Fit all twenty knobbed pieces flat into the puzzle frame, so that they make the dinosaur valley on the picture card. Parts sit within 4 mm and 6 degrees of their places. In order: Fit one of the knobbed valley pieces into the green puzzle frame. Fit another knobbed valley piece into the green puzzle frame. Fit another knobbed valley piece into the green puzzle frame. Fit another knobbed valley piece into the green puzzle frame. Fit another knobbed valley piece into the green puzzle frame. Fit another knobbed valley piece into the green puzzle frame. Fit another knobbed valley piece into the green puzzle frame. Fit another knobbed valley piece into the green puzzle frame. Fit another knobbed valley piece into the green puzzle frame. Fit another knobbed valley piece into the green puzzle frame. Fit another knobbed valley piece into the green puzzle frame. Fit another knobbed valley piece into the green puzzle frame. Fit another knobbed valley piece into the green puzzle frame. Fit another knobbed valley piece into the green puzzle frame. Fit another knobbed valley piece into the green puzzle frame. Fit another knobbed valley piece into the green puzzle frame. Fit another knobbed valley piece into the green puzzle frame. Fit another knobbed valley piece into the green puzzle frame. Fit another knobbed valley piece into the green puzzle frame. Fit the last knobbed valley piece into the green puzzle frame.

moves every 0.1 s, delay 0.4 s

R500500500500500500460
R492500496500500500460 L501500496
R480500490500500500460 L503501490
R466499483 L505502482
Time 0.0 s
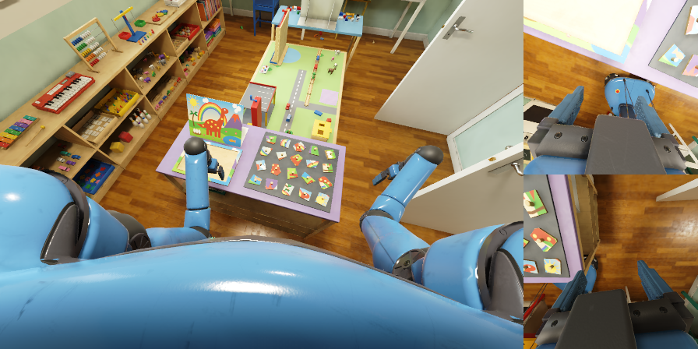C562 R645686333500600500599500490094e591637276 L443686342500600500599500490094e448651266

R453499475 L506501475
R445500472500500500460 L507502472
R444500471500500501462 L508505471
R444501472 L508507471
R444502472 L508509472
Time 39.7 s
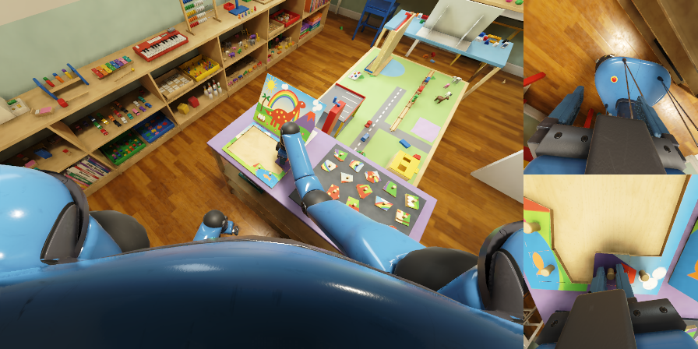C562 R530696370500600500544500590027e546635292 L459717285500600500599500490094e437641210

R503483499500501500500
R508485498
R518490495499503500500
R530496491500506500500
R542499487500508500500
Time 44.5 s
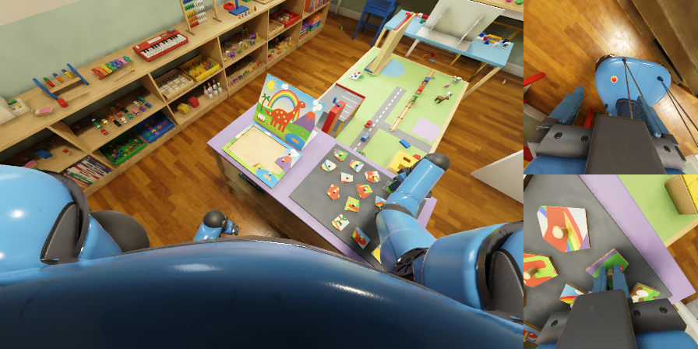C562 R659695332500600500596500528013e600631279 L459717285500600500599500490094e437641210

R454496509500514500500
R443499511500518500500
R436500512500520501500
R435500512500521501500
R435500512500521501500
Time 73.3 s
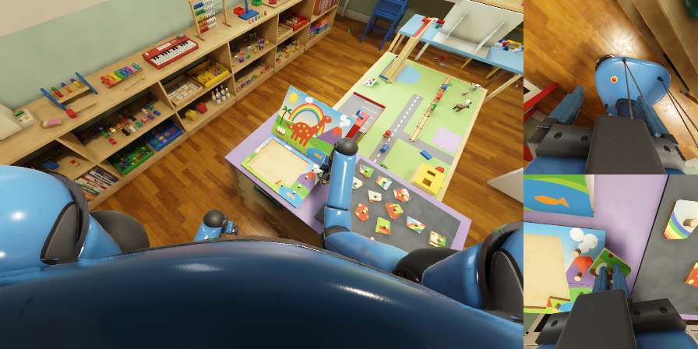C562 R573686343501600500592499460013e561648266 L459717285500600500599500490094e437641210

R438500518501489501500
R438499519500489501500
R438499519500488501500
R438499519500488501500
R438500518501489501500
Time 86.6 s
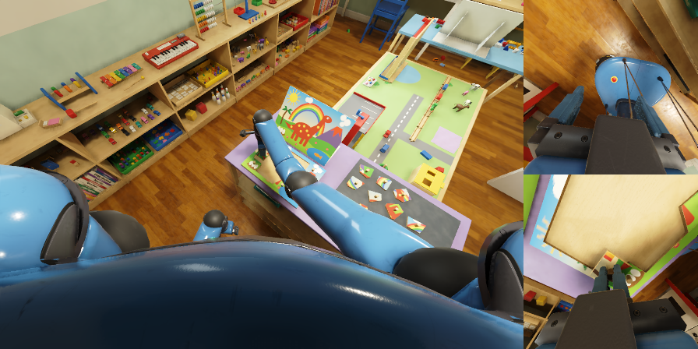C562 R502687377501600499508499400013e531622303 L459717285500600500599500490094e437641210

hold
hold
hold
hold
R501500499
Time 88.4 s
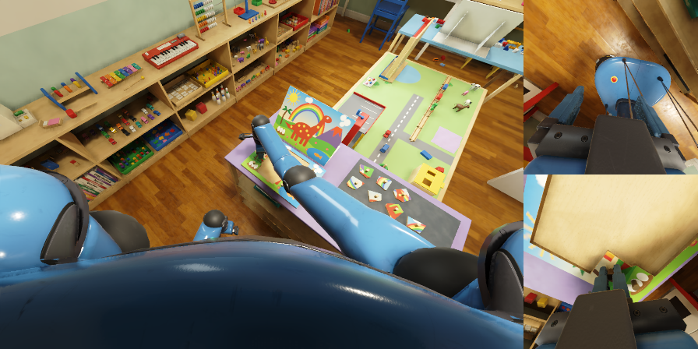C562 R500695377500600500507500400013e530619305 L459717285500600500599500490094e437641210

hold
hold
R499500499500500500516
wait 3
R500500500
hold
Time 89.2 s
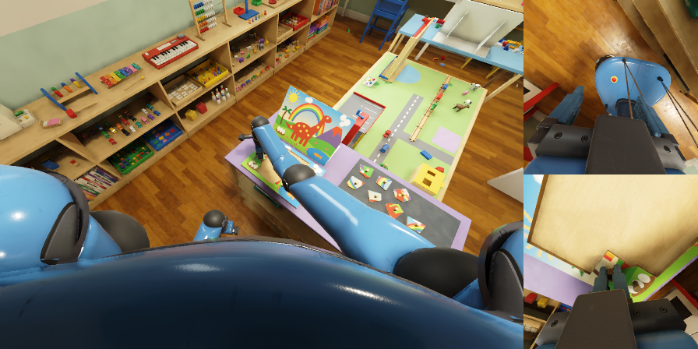C562 R499696378500600500507500400013e529618306 L459717285500600500599500490094e437641210

R500495500
R500486500
R503483498
R507485495
R516490489500498500500
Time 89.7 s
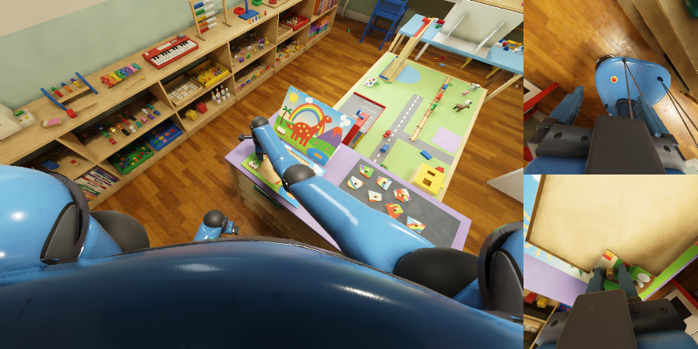C562 R499696377500600500507500400029e529618306 L459717285500600500599500490094e437641210

R527495481500496500500
R538499472499495500500
R547501465499494500500
R553501461500493500500
R554501459500493499500
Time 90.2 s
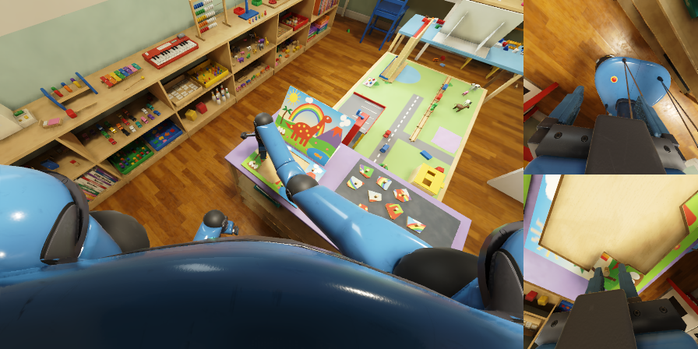C562 R505689374500600500509500400029e533625301 L459717285500600500599500490094e437641210

R553501459499493499500
R553501459499493500500
R553500458499493500500
R552500457499492499500
R552501456499492499500
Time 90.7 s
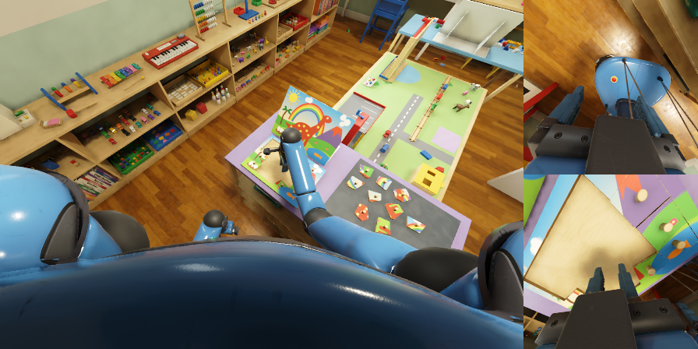C562 R531689354500600501521501402029e547643279 L459717285500600500599500490094e437641210

R551501456500493499500
R550501456500493499500
R549501455499493499500
R548500454499493499500
R548500452499493499500
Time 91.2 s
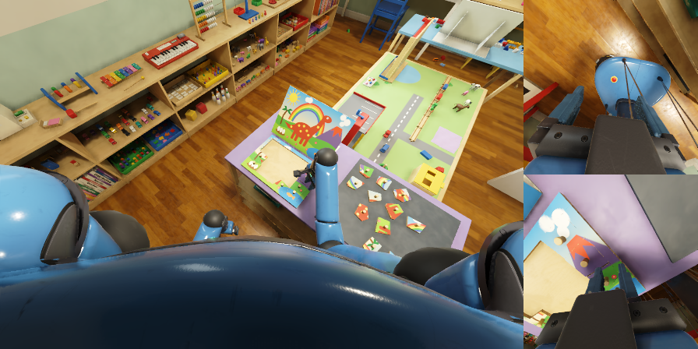C562 R560688330499600500535500406029e557651256 L459717285500600500599500490094e437641210

R548501452499493499500
R547501452499492499500
R546500451499492499500
R545500450499493499500
R545501450499493499500
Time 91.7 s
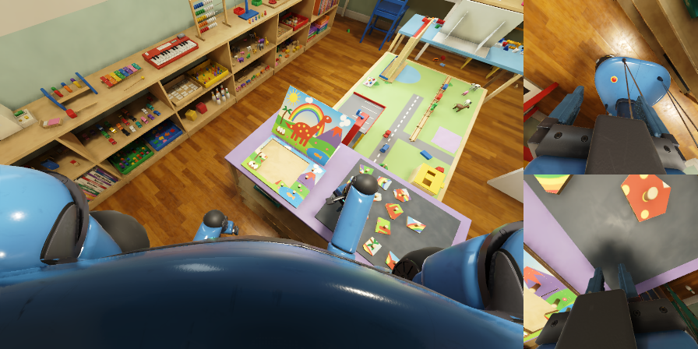C562 R587688305499600500547501412029e555652237 L459717285500600500599500490094e437641210

R545501449499493499500
R544500448499493499500
R544500448499493499500
R539501453499493499500
R531500463499495499500
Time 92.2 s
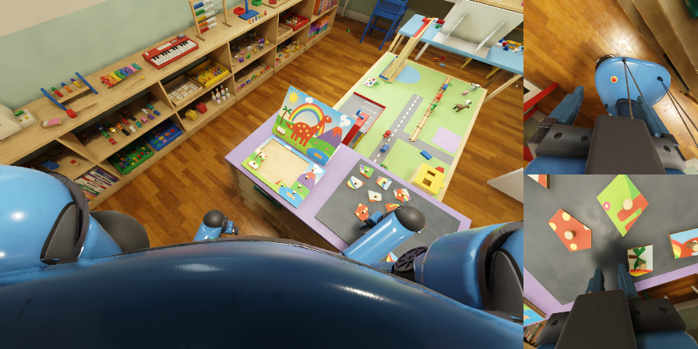C562 R612688278499600500559501419029e548651234 L459717285500600500599500490094e437641210

R522500474499497499500
R514500484499498499500
R507500491
R502500497499499500500
hold
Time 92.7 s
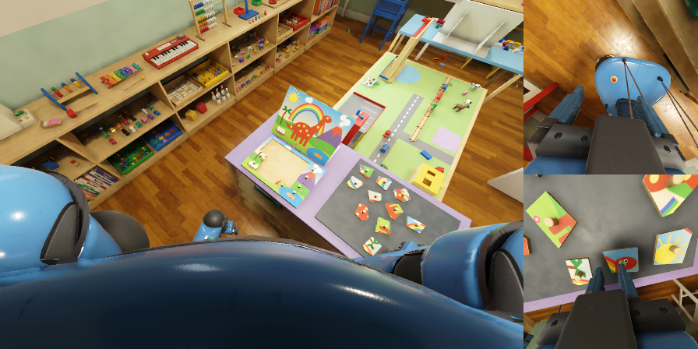C562 R631688254499600501568501427029e555652240 L459716285500600500599500490094e437641210

R501500500
hold
R500505500
R500513500
R499516500
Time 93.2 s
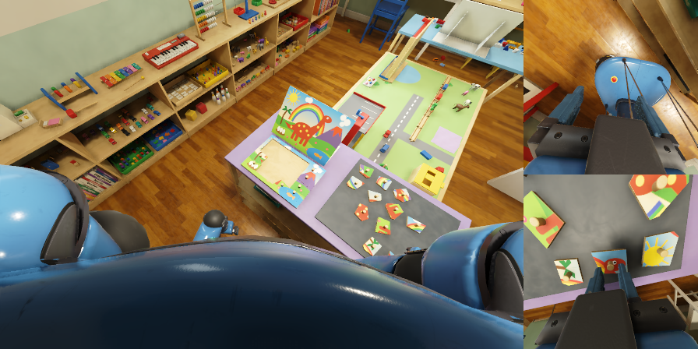C562 R634688251500600500570500428029e558652241 L459717285500600500599500490094e437641210

R499513500
R500508500
hold
hold
R500500500
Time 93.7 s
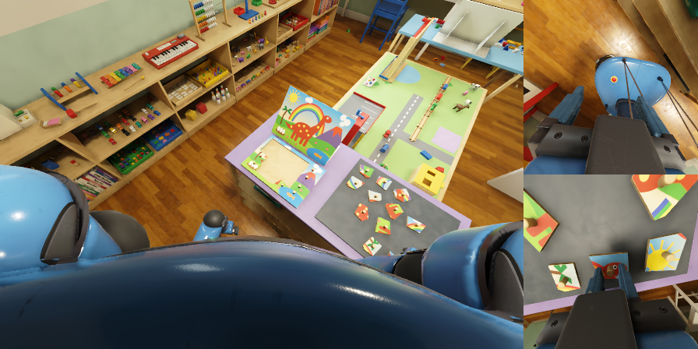C562 R634694251500600500569500428029e557652241 L459717285500600500599500490094e437641210

hold
R500500500500500500472
hold
hold
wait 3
R500495500
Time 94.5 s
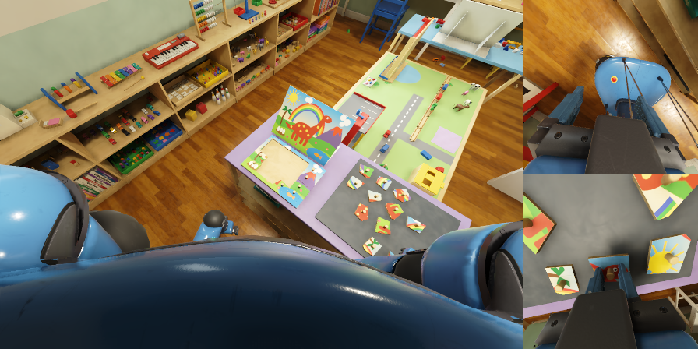C562 R634695251500600500569500428028e556652241 L459717285500600500599500490094e437641210

R500488500
R498483503
R495482507
R489485516500499500500
R481491527
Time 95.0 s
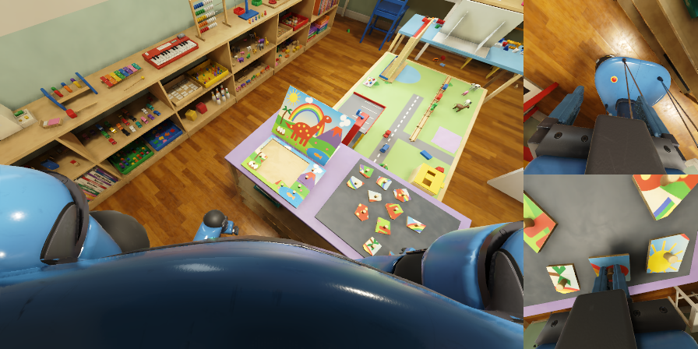C562 R634694251500600500569500428013e557652241 L459717285500600500599500490094e437641210

R473496538500498500500
R467499547
R464500553501498501500
R463500554501497501500
R462500554501497501500
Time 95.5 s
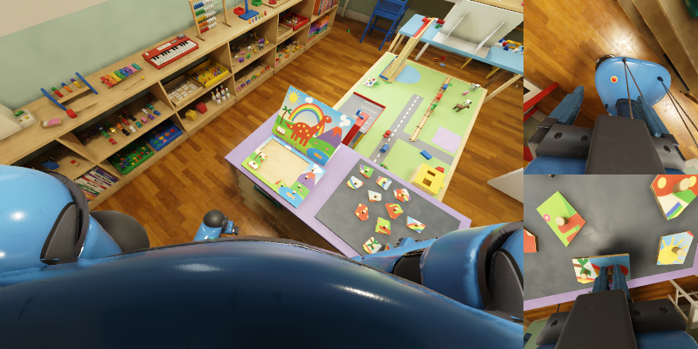C562 R628686260500600499570499429013e555652240 L459717285500600500599500490094e437641210

R462500554501497501500
R462500555501497501500
R462500555501498501500
R463500555501498500500
R462500555501497500500
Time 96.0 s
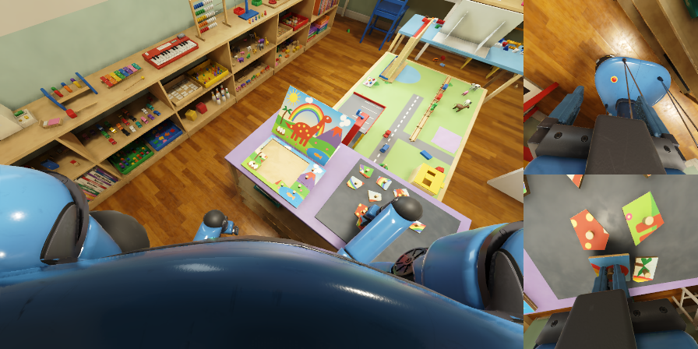C562 R607686289500600499574499432013e552652237 L459717285500600500599500490094e437641210

R462500555501497501500
R463500555501497501500
R463500555501498501500
R462499555501498501500
R462499555501497501500
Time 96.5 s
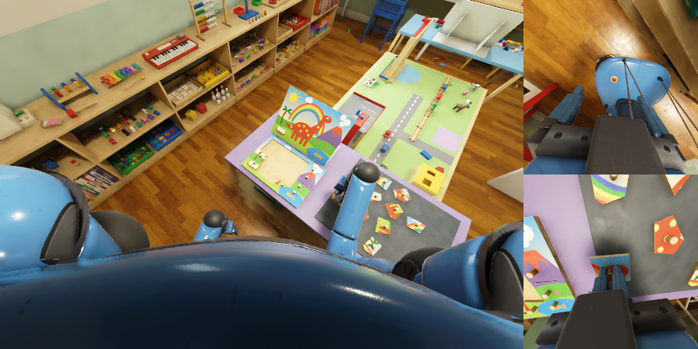C562 R586687319501600499577499436013e559652246 L459717285500600500599500490094e437641210

R462499556501497501500
R466499550501498500500
R472499541501498500500
R480499530
R488499519
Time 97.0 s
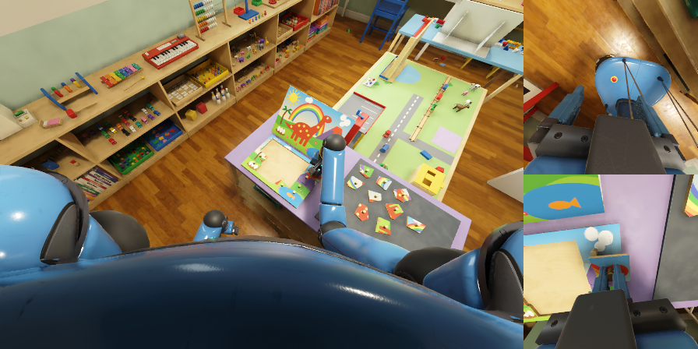C562 R565687349500600499580499440013e559647270 L459717285500600500599500490094e437641210

R494499511
R498499505
R499500502500499500500
hold
hold
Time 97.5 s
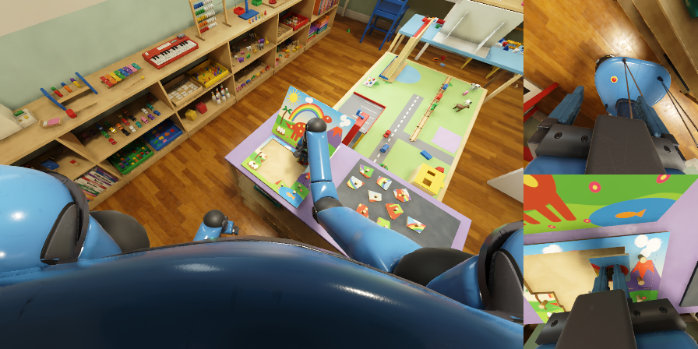C562 R553687367500600500582500442013e555639287 L459717285500600500599500490094e437641210

hold
R501508499
R501517499
R500518499
R500514499
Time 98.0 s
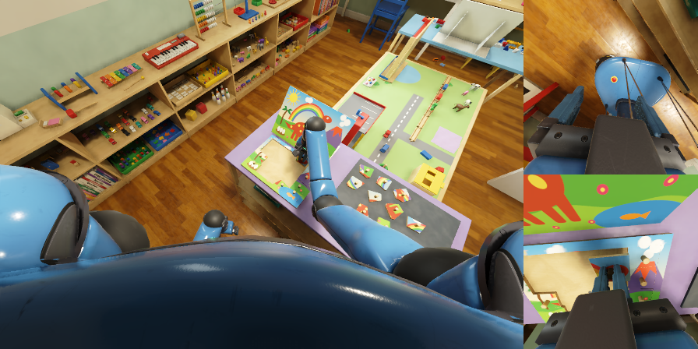C562 R552687368500600500582500443013e555638288 L459717285500600500599500490094e437641210

R501510499
R502507499
R502504500
R502502500
hold
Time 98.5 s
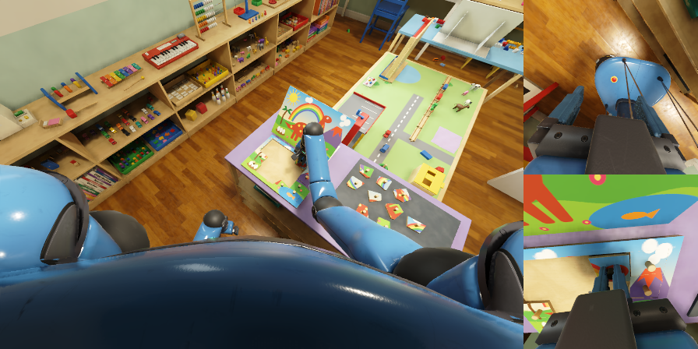C562 R552694367500600500582499443013e555639288 L459717285500600500599500490094e437641210

hold
R500500500500501500516
hold
R501500499500500500500
hold
R500500500
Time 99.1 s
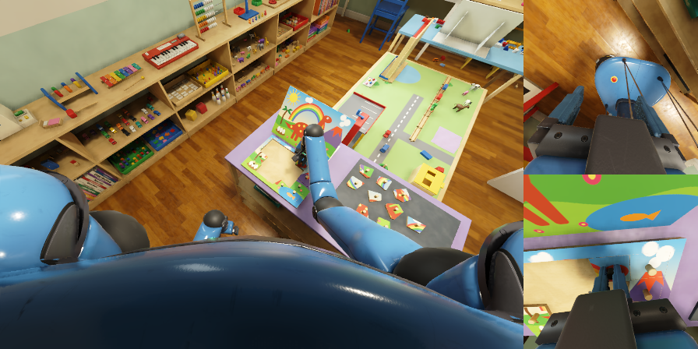C562 R553696367500600500582500443013e555639287 L459717285500600500599500490094e437641210

hold
R499498500
R500491500
R501484499
R505483498500499500500
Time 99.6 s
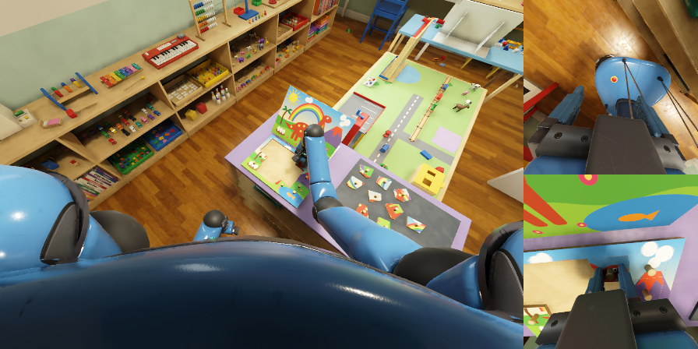C562 R553696367500600500582500442029e555639287 L459717285500600500599500490094e437641210

R511487494
R523493489500497500500
R535498484500496500500
R547500479500495500500
R555500475500494500500
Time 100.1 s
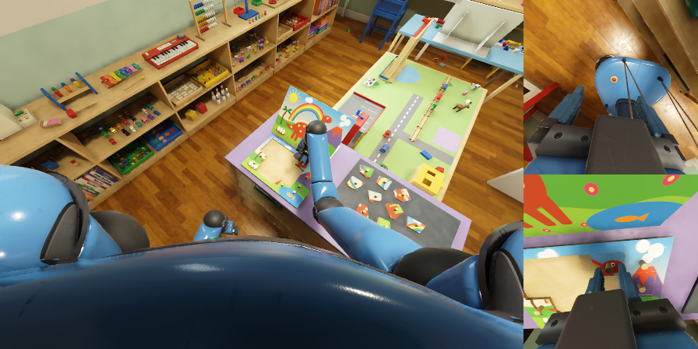C562 R555690366500600500582500443029e556639287 L459717285500600500599500490094e437641210

R558500474500493500500
R559500474499493499500
R560500475499493499500
R560500476500493500500
R560500477500493500500
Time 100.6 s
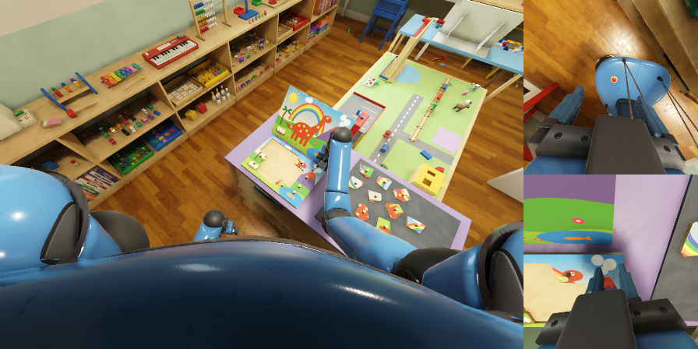C562 R579689355499600500587501451029e563643279 L459717285500600500599500490094e437641210

R560500477500493499500
R561500477500493499500
R561499478499494499500
R561499479499494499500
R561500480500493499500
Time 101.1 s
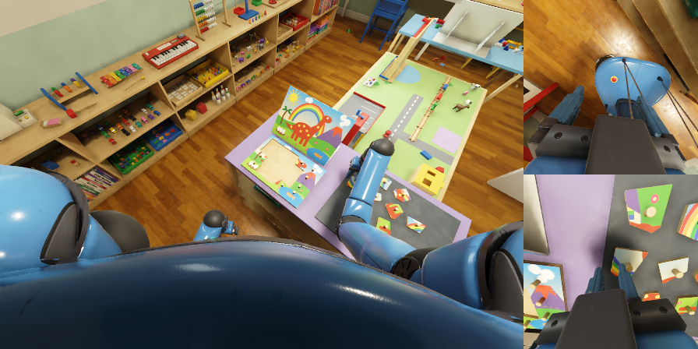C562 R612689342499600500593501463029e573644273 L459717285500600500599500490094e437641210

R562500481500493499500
R560499481500493499500
R550499485500495499500
R537499489500496499500
R524499494
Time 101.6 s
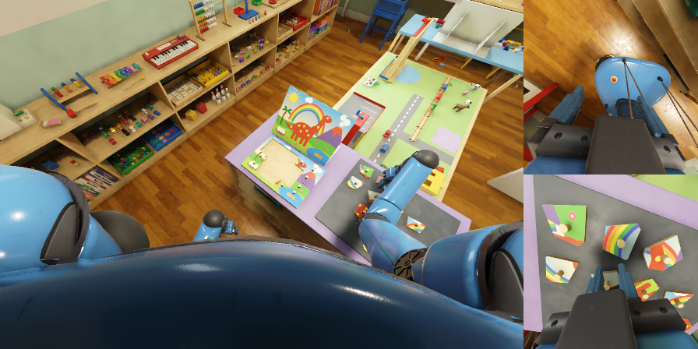C562 R646689330499600500597501476029e588639274 L459717285500600500599500490094e437641210

R513499497500499499500
R505499499
hold
R500499500500500500500
hold
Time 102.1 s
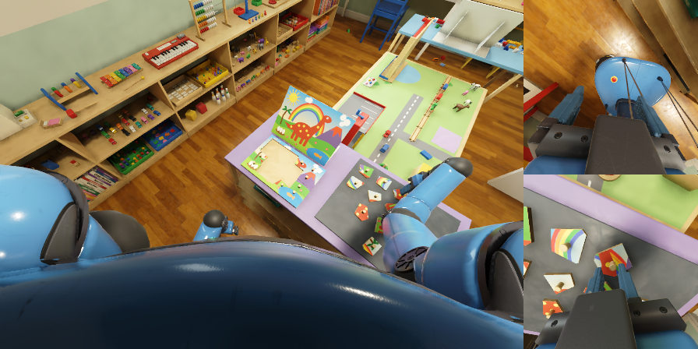C562 R668689323500600500599500484029e603631276 L459717285500600500599500490094e437641210

hold
hold
hold
R500500501
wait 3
R499508500
R498516501
R499516501
